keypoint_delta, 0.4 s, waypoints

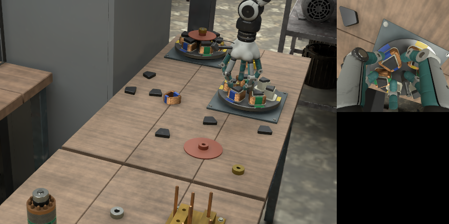R 286 752 1645, -2 100 -1, 76 2 65, 57, tips 0 -40 146, 36 -11 145, 19 29 145, -20 29 145, -39 -13 146. Base. Camera 1707, 3 47 88, 100 -6 0

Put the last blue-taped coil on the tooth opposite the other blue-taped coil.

R469454501500500486506499514t500497500i505498502m505506501r495505501l496499501 B500500500
